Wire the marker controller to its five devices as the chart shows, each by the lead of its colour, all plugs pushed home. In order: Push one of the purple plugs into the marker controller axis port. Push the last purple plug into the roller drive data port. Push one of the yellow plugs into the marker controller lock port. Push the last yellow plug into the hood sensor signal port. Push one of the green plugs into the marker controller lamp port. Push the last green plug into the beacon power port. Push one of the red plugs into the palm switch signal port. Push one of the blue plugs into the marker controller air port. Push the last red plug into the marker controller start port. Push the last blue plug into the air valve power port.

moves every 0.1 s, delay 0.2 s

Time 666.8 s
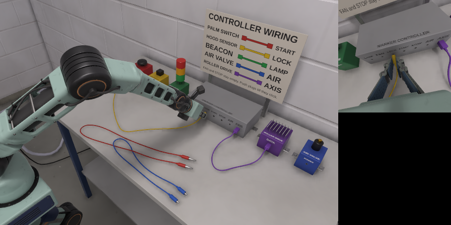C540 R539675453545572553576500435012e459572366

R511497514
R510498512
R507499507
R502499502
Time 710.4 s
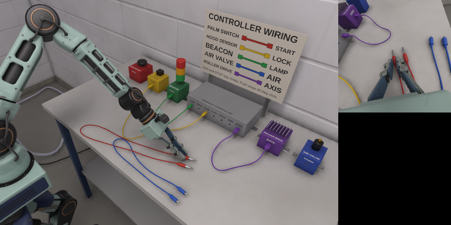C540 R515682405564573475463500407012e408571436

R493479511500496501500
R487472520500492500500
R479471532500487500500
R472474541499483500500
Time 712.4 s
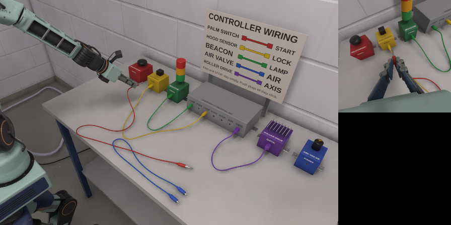C540 R458660495550573546568500427012e373550421

R492502535500494501500
R497501523501496500500
R499501513
R499500507
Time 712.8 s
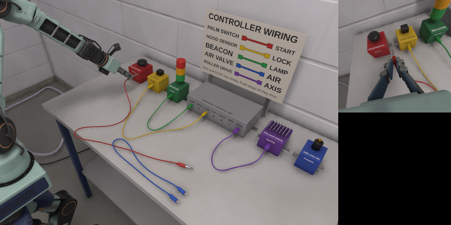C540 R453662512545573551575500434012e381552424

R500500503
hold
hold
R500500499500499500500
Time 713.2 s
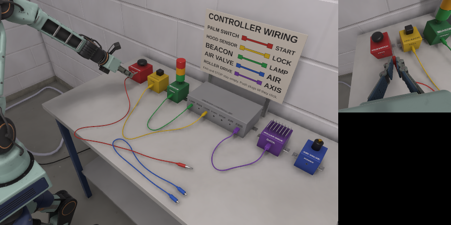C540 R453662514545573552576500435012e382553425

hold
R500500500
hold
hold
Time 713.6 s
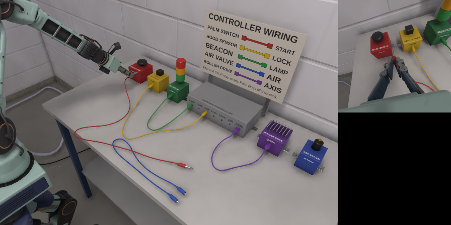C540 R453662514545573552576500435012e382553425

hold
R494508508
R488516516
R487518519
R487516516
R490513513
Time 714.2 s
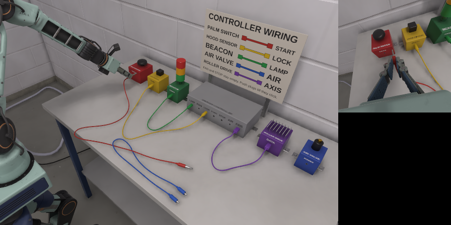C540 R450666518544573552576500435012e378558431

R492511511
R494507508
R496504505
R501503505
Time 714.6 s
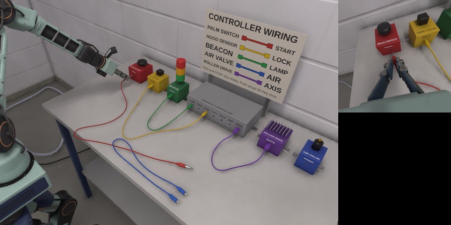C540 R446672524545573552576500435012e374563436

R505504505
R507504505
R506502505
R504501505
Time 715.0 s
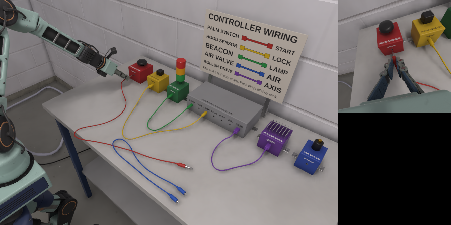C540 R446673526545573552576500435012e376564438

R505500504
hold
hold
R501499500
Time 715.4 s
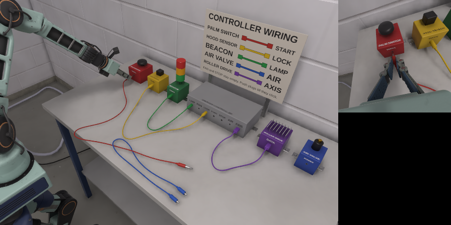C540 R448674528544573552576500435012e379565438

R501499500500501500500
hold
hold
R504500504
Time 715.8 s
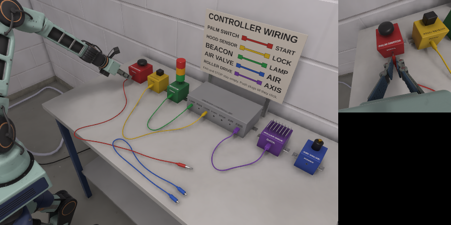C540 R448674528544573552576500435012e379565438

R508500508
R510500511
R511499511e520503500
R513498513
